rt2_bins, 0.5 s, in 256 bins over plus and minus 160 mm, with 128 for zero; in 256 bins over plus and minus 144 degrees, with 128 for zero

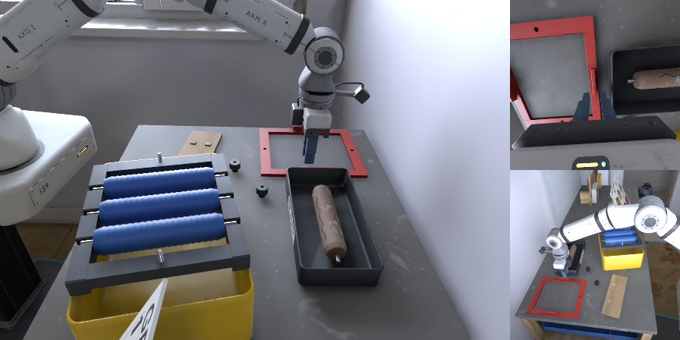R 734 86 57, -1 0 -100, 17 -99 0, 20. Camera 713 -589 482, -11 81 -58, 99 16 3

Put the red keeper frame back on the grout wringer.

0 129 128 106 128 128 128 210
